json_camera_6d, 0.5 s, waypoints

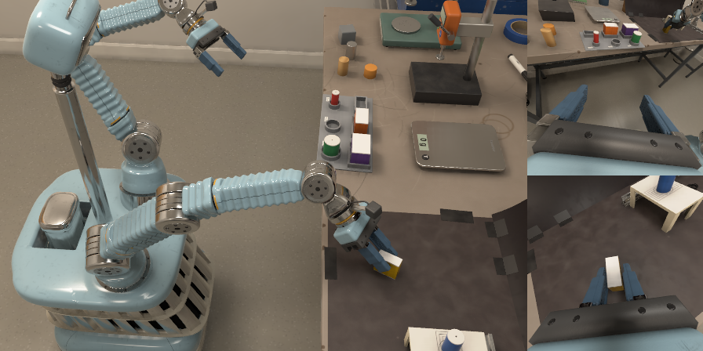R 255 175 1225, 65 73 22, -51 63 -59, 29. L -93 -314 1617, 70 71 2, -57 58 -58, 94. Camera 1052, 0 -68 -73
{"right": {"position": [0.255, 0.175, 1.225], "rotation": [0.568, -0.275, -0.776, -0.507, 0.625, -0.593], "gripper": 0.029}, "left": {"position": [-0.093, -0.314, 1.617], "rotation": [0.430, -0.396, -0.811, -0.571, 0.576, -0.584], "gripper": 0.094}}

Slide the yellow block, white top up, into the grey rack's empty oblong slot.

{"right": {"position": [0.251, 0.162, 1.219], "rotation": [0.579, -0.286, -0.764, -0.481, 0.636, -0.603], "gripper": 0.000}, "left": {"position": [-0.082, -0.305, 1.605], "rotation": [0.432, -0.384, -0.816, -0.582, 0.573, -0.578], "gripper": 0.094}}
